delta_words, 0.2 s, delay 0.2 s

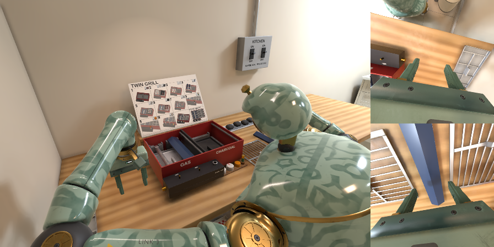R 498 544 962, -13 97 20, -87 -1 -49, 77. L -181 426 456, 1 100 1, -89 1 -45, 63. Base. Camera 606, -2 43 90, 100 4 0

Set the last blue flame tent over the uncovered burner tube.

R right 1 down 41 away 2 tipaway 0 L right 0 B500500500
